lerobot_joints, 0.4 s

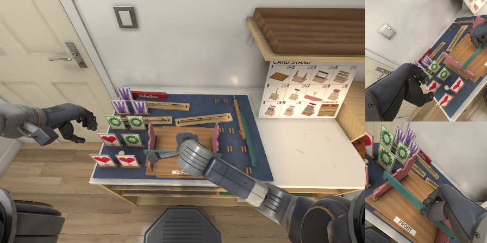R joints 24 22 -83 118 -7 -99 54, 357 2 122, -2 1 -100, 99 12 -2, 0, tips 17 37 125, 21 53 126, 4 52 125, -12 49 121, -28 49 109. L joints -91 -55 123 131 74 -99 6, 348 290 280, 0 0 -100, -95 32 0, 30, tips 15 -24 124, 21 -69 125, 4 -69 125, -12 -70 122, -28 -72 109. Torso joints 631. Base. Head 0 54. Camera 105 2 682, 58 0 -81, 0 -100 0
{"right_j1.pos": 24.1, "right_j2.pos": 21.8, "right_j3.pos": -83.0, "right_j4.pos": 118.0, "right_j5.pos": -7.5, "right_j6.pos": -98.6, "right_j7.pos": 53.6, "right_grip.pos": 0, "right_thumb_x.pos": 16.7, "right_thumb_y.pos": 37.3, "right_thumb_z.pos": 124.8, "right_index_x.pos": 20.9, "right_index_y.pos": 53.1, "right_index_z.pos": 126.3, "right_middle_x.pos": 4.0, "right_middle_y.pos": 52.4, "right_middle_z.pos": 125.2, "right_ring_x.pos": -12.1, "right_ring_y.pos": 48.7, "right_ring_z.pos": 121.5, "right_little_x.pos": -27.7, "right_little_y.pos": 49.3, "right_little_z.pos": 108.8, "left_j1.pos": -90.9, "left_j2.pos": -55.3, "left_j3.pos": 123.1, "left_j4.pos": 131.0, "left_j5.pos": 74.2, "left_j6.pos": -98.7, "left_j7.pos": 5.5, "left_grip.pos": 31, "left_thumb_x.pos": 15.1, "left_thumb_y.pos": -24.1, "left_thumb_z.pos": 124.1, "left_index_x.pos": 20.9, "left_index_y.pos": -69.4, "left_index_z.pos": 125.2, "left_middle_x.pos": 4.2, "left_middle_y.pos": -69.0, "left_middle_z.pos": 125.4, "left_ring_x.pos": -12.4, "left_ring_y.pos": -69.9, "left_ring_z.pos": 121.7, "left_little_x.pos": -27.6, "left_little_y.pos": -71.8, "left_little_z.pos": 109.2, "t1.pos": 630.8, "forward.pos": 0.0, "left.pos": 0.0, "turn_left.pos": 0.0, "pan.pos": 0.0, "tilt.pos": 54.5}

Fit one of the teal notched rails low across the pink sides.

{"right_j1.pos": 26.6, "right_j2.pos": 20.8, "right_j3.pos": -85.9, "right_j4.pos": 118.2, "right_j5.pos": -9.6, "right_j6.pos": -96.9, "right_j7.pos": 52.9, "right_grip.pos": 0, "right_thumb_x.pos": 16.7, "right_thumb_y.pos": 63.3, "right_thumb_z.pos": 113.8, "right_index_x.pos": 19.2, "right_index_y.pos": 33.0, "right_index_z.pos": 117.3, "right_middle_x.pos": 4.2, "right_middle_y.pos": 50.4, "right_middle_z.pos": 124.1, "right_ring_x.pos": -11.6, "right_ring_y.pos": 45.0, "right_ring_z.pos": 119.4, "right_little_x.pos": -27.6, "right_little_y.pos": 49.2, "right_little_z.pos": 108.7, "left_j1.pos": -90.9, "left_j2.pos": -55.3, "left_j3.pos": 123.1, "left_j4.pos": 131.0, "left_j5.pos": 74.2, "left_j6.pos": -98.7, "left_j7.pos": 5.6, "left_grip.pos": 31, "left_thumb_x.pos": 15.3, "left_thumb_y.pos": -24.2, "left_thumb_z.pos": 124.6, "left_index_x.pos": 20.9, "left_index_y.pos": -68.8, "left_index_z.pos": 125.2, "left_middle_x.pos": 4.1, "left_middle_y.pos": -69.0, "left_middle_z.pos": 124.9, "left_ring_x.pos": -12.4, "left_ring_y.pos": -69.8, "left_ring_z.pos": 121.7, "left_little_x.pos": -27.5, "left_little_y.pos": -71.7, "left_little_z.pos": 109.2, "t1.pos": 630.8, "forward.pos": 0.0, "left.pos": -0.1, "turn_left.pos": 0.0, "pan.pos": 0.1, "tilt.pos": 54.4}
